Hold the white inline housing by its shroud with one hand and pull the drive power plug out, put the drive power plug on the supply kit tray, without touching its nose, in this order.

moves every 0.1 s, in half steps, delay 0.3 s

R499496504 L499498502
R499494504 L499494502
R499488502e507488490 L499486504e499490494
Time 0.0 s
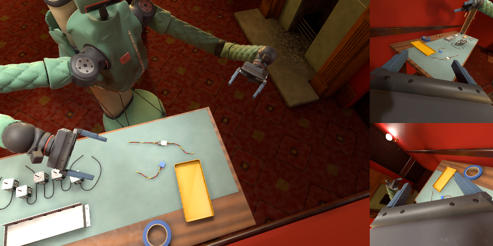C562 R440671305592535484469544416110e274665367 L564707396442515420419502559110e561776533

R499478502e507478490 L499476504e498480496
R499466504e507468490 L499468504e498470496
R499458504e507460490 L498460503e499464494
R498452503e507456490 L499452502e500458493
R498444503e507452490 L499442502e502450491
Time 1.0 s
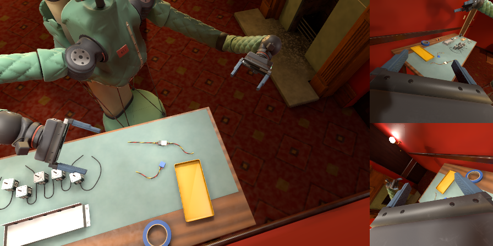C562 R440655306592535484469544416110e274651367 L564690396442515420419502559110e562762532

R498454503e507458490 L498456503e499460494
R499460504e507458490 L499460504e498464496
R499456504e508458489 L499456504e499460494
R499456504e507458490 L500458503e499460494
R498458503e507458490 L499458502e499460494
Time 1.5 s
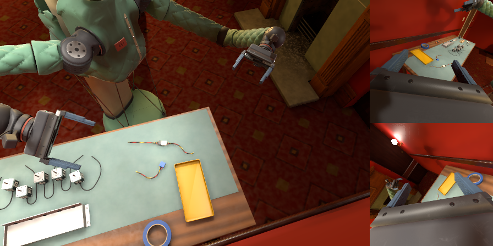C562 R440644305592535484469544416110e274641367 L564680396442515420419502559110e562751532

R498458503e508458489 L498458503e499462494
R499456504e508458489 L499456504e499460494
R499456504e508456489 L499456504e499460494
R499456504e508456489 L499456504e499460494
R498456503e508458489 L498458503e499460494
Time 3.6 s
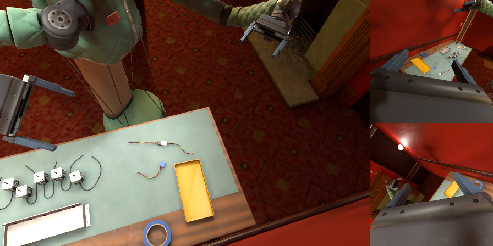C562 R440611305592535484469544416110e274605367 L564647396442515420419502559110e561716533

R526594529490492507460 L440560470509520482460
R524596531488490509475 L437562470512520481468
R524596528488490509500 L435562474512522481500
R524596525491490508500 L436562475509522482500
R524596525491490508500 L438562473509520482500
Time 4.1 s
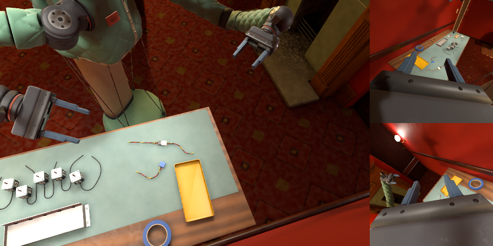C562 R443626310592538487472538412061e276606364 L554657391435525428427507568070e561717527

R525598524491492508500 L439564472510520480500
R526598525491492508500 L438564473510520480500
R526596525491492508500 L439564474509520482500
R523592522490492507500 L444562475508520483500
R519582524492492507500 L450552480508516486500
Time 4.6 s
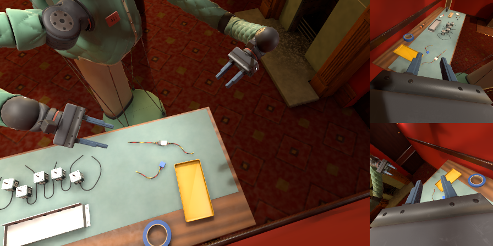C562 R451656316589544492478527406047e283603355 L536676381428544446445511583046e560717518

R516570522494494505500 L456546482508514486500
R514562521495496504500 L459540484505512486500
R515566524495496504500e587468448 L458544483505514486500
R516570525495494504500e582490441 L458550483507514488500
R517576528494494505500e579510434 L453554480508514486500
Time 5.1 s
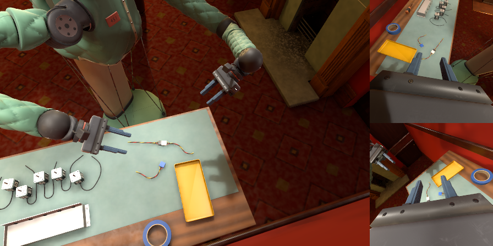C562 R457679321587549494483519403047e300592343 L523692375428557461460511591046e558716508

R518586533494494505500e577530428 L448560479506516485500
R518592539492494507500e575550424 L445564476508518483500
R518594543492494507500e565570424 L445568476508518483500
R514588545494494505500e553584430 L448566479506516485500
R511588548494494505500e539602434 L449568482506516485500
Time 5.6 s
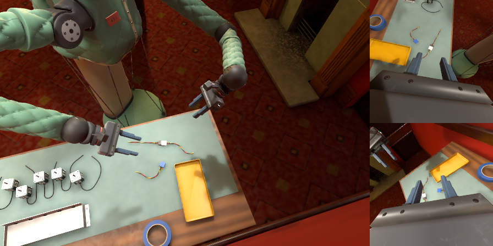C562 R463701328585552496488513402047e321589330 L510707368432569476475510596046e555716499

R510590553494494505500e527622438 L446570482508516486500
R508588556494494505500e512638447 L450572483508514486500
R505582556494494505500e497648460 L455572484505512486500
R502576557494494505500e481656476 L460570487503510490500
R501570556495494504500e476654489 L464564491503508492500
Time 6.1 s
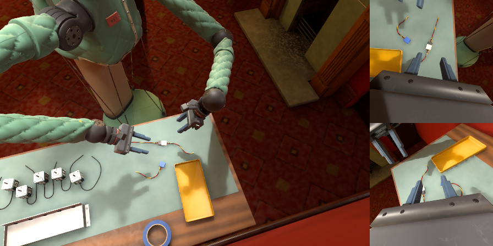C562 R467725339583556497492507401047e333611312 L497725362439579490491505599046e550717486

R496564555495496504500e468648499 L469560494502506494500
R492554547e462632514 L477554498
R493530530499498502500e475582514 L487532500
L496504502500500500500
hold
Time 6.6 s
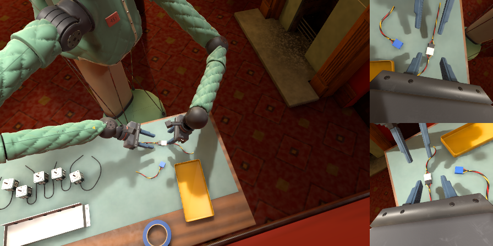C562 R468748354580560498497501400047e328650307 L485746358447585501502500600046e544720479

R499498502 L500498503
hold
hold
hold
L499494504
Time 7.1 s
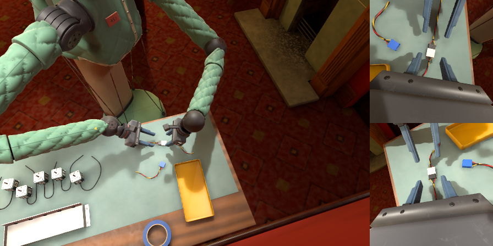C562 R468753358580560498498500400047e325660309 L483751358447585501502500600046e542722479

hold
L499494504
hold
hold
hold
R507506500 L489514502
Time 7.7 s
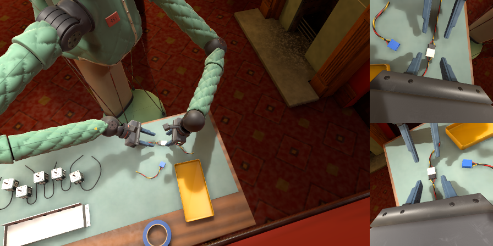C562 R468753358580560498498500400047e325660309 L483751358447585501502500600046e542722479

R517514500 L480530500500502500500
R520516500 L478534499
R517512500 L481524498
R514510501498502499500 L485518504
R513508502 L489512504500500500460
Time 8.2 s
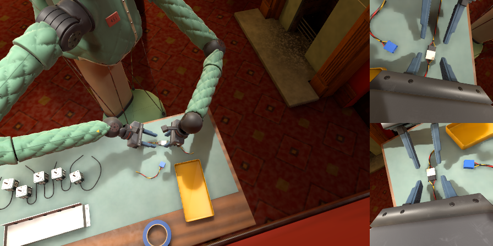C562 R470755358580560498498500400047e323668310 L481754358447585501503500600046e541724478

R510506503500500500500 L495504504500500500460
R508504503 L498500503498500499460
hold
L499496502500500500475
hold
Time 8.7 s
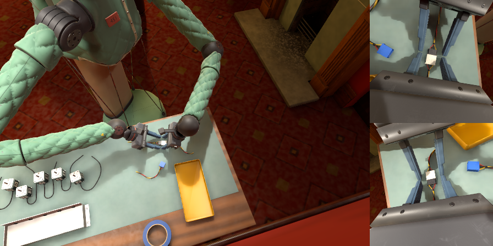C562 R474758357580560498497500400047e322681313 L478759357447585502503500600046e539727478

R499496502500500500460
R499496502500500500460
R499498502500500500460
R498498503500500500473
hold
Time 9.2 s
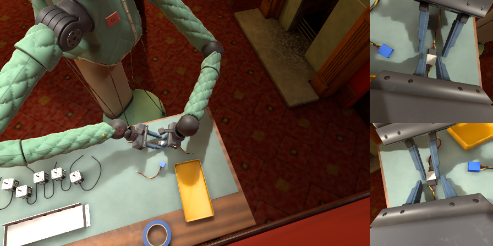C562 R475758357580560498497500400038e322682313 L478759357447585502503500600023e539727478

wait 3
R493496502
R488496503
R482496504
R479496504
R478496503
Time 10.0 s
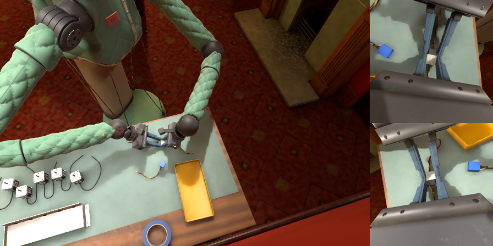C562 R474758357580560498497500400024e322682313 L478759357447585502503500600023e539727478

R476496505
R474496505
R472496504
R476494502499500502500
R479496502
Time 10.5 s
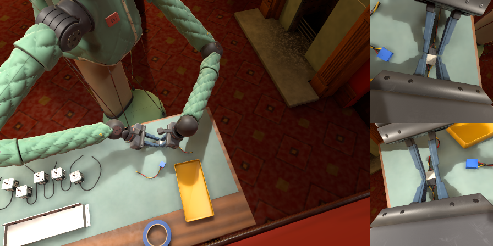C562 R472758357581559498498500400024e321678313 L476759357445584502503500600023e538727478

R477494500
R476492502
R485494504
R492496504
hold
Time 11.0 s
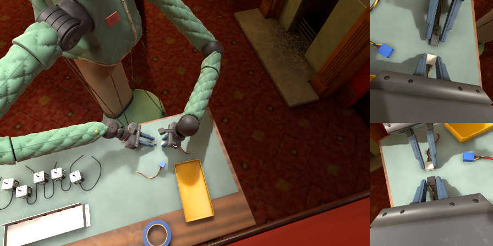C562 R466758357580560498497500400024e323664310 L478759357447585502503500600023e539726478

hold
R499496502
hold
R499490502 L500498503500500500523
R500480500
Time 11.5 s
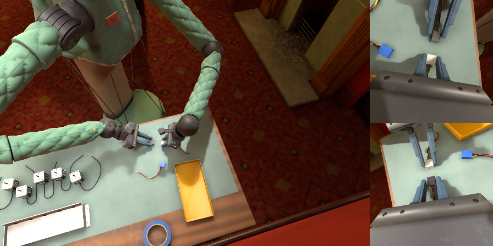C562 R464758358580560498497500400024e325659308 L478759357447585502503500600023e539727478

R504466495500502500500 L500494503
R509456492500504500500e527446488 L502486504
R517444480500508500500e531436488 L505478504
R528428469500514500500e529436492 L508472503500498500500
R542422454500520500500e525450494 L511464506500496500500
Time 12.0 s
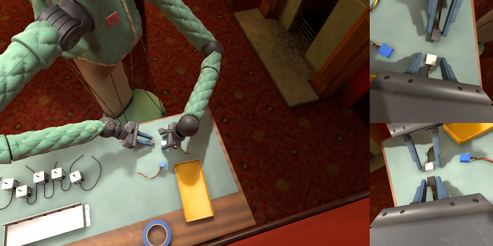C562 R465754357580560497497500400024e328654307 L478759357447585502503500600046e539726478

R554426441498526499500e529474492 L514456508498494499500
R556442439498528499500e542482487 L519450512497492500500
R549458444498526499500e563462482 L521448516499488502500
R543472452500522500500e569460484 L522452517499486502500
R550476447500522500500e581460486 L523446522499482502500
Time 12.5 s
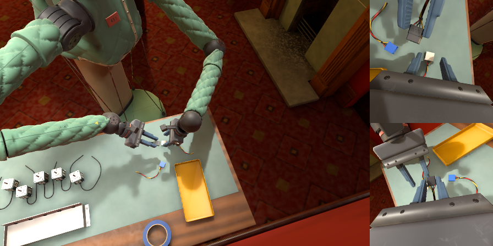C562 R474737347579560486482500402024e336639305 L481752358447585500500500600046e541724479

R559482434498528499500e596452482 L527444530499476502500
R569486424497532500500e619452484 L532444537499470502500
R572498424499534502500 L531452538499468502500
R572510421500534500500 L528456539496468502500
R568522423498532499500 L527462540496468502500
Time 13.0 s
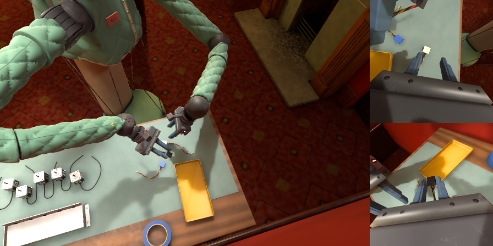C562 R489730330573560468459500409024e355628301 L487738363447584490484501599046e548721487

R566532425498532499500e625500496 L522470534499472502500
R560544430500528500500e628502503 L508484519499486502500
R552558437500524500500e650482517 L498496506500496500500
R545566446500522500500e654484525
R537566458499518502500e626514519 L500496503
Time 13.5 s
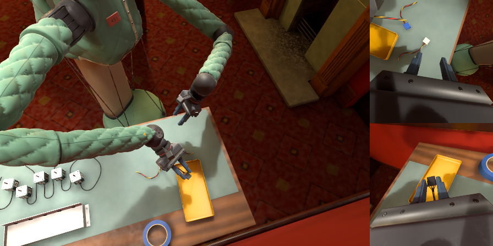C562 R509735309560560447433500425024e386621299 L496727373451583474456503590046e553721503

R523558472499510502500e586528512
R510544483500506500500e574518515
R504532491e576502522
R504520495e570498523
hold
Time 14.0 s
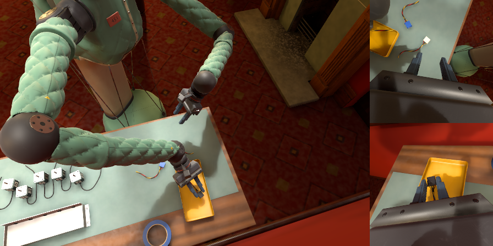C562 R521752296550560437422500438024e416621303 L496727373452583473455503589046e554721503

hold
hold
hold
hold
hold
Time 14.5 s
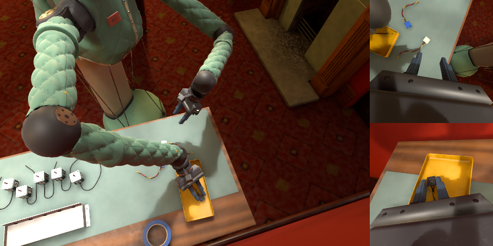C562 R522758294549560437421500439024e426620307 L496727373452583473455503589046e554721503

R498492506
hold
hold
hold
R499498502
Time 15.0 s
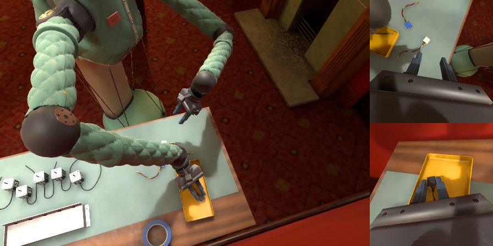C562 R522757294549560437421500439024e426619307 L496727373452583473455503589046e554721503

R499500502498500499514
hold
hold
hold
R496492505
R489466514
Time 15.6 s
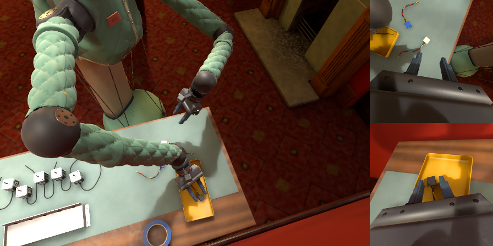C562 R522758294549560437421500439038e426620307 L496727373452583473455503589046e554721503

R481438526
R474416538
R468406546
R465408546
R469418542
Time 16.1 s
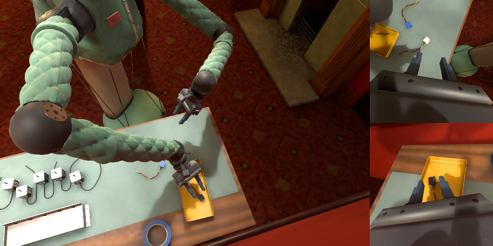C562 R519749298549560437421500439038e422615307 L496727373452583473455503589046e554721503

R481448526
R493482510
hold
L500498503
hold
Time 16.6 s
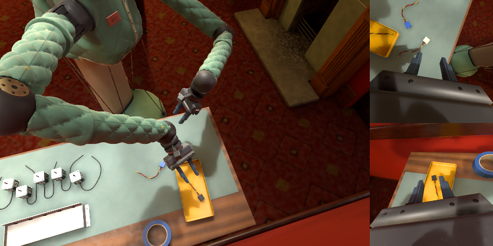C562 R512730307549560437421501439038e411599310 L496727373452583473455503589046e554721503

hold
R499492504 L498496503
R499494504
hold
hold
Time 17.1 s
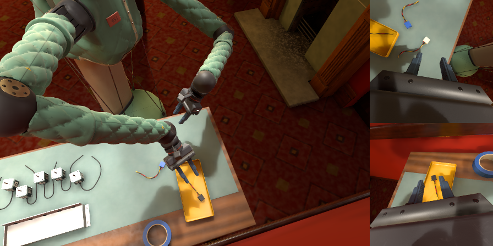C562 R512731307549560437421500439038e411599310 L496727373452583473455503589046e554721503

R500496503
hold
hold
hold
hold
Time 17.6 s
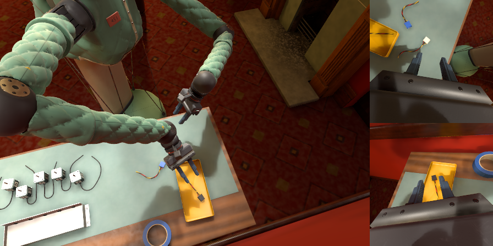C562 R512731307549560437421500439038e412599310 L496727373452583473455503589046e553721503

hold
hold
hold
hold
hold
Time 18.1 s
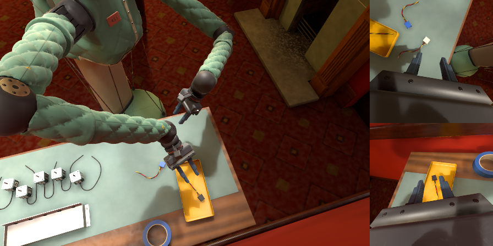C562 R512730307549560437421500439038e412599310 L496727373452583473455503589046e554721503

done
